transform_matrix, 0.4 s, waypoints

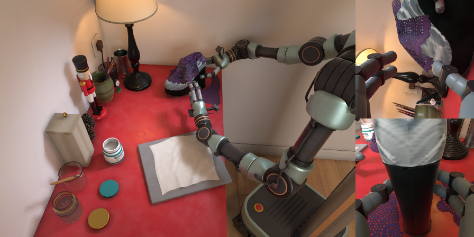R 667 108 90, 30 91 -29, 95 -31 0, 53, tips 0 -35 145, 12 35 147, -12 34 147. L 574 244 121, 89 -44 14, 12 -6 -99, 49, tips 0 34 145, 12 -33 147, -12 -33 146. Camera -47 835 889, 52 -43 -74, -64 -77 0
right matrix: 0.092 0.950 0.298 0.667 0.273 -0.312 0.910 0.108 0.958 -0.002 -0.288 0.090; gripper: 0.053; thumb: 0.000 -0.035 0.145; index: 0.012 0.035 0.147; middle: -0.012 0.034 0.147
left matrix: -0.443 0.124 0.888 0.574 -0.896 -0.061 -0.439 0.244 -0.001 -0.990 0.138 0.121; gripper: 0.049; thumb: 0.000 0.034 0.145; index: 0.012 -0.033 0.147; middle: -0.012 -0.033 0.146

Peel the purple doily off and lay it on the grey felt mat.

right matrix: 0.092 0.950 0.297 0.667 0.272 -0.311 0.911 0.108 0.958 -0.003 -0.287 0.090; gripper: 0.039; thumb: 0.000 -0.010 0.138; index: 0.012 0.015 0.143; middle: -0.012 0.015 0.143
left matrix: -0.444 0.109 0.889 0.608 -0.896 -0.055 -0.440 0.226 0.001 -0.993 0.122 0.120; gripper: 0.050; thumb: 0.000 0.035 0.145
